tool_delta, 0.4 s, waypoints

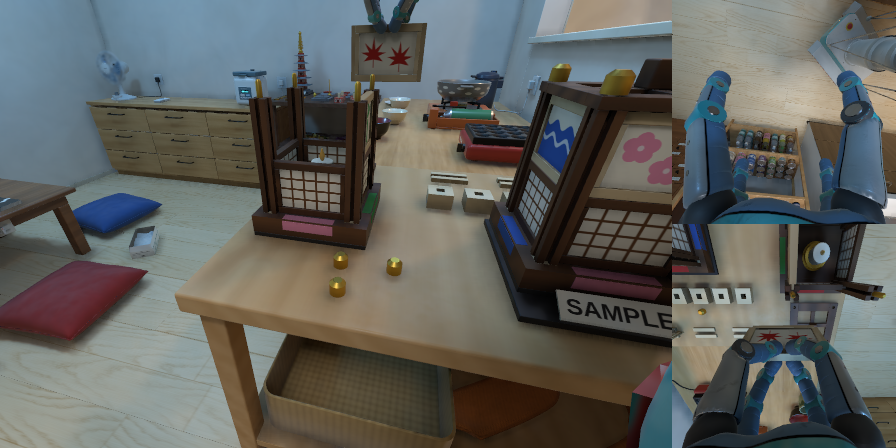R 75 -33 512, 0 100 0, -51 0 86, 10, tips 0 -12 122, 11 0 123, 0 12 122, -12 0 122. L -479 -103 -158, 0 100 0, 76 0 65, 126, tips 0 73 123, 73 0 123, 0 -73 123, -73 0 123. Base. Head -41 30. Camera 229, 0 50 87, 100 0 0

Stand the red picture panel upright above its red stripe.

R579514475500500500490t500518489i473500480m500474482r526500482 L500500500501499500500 B500500500 E503500
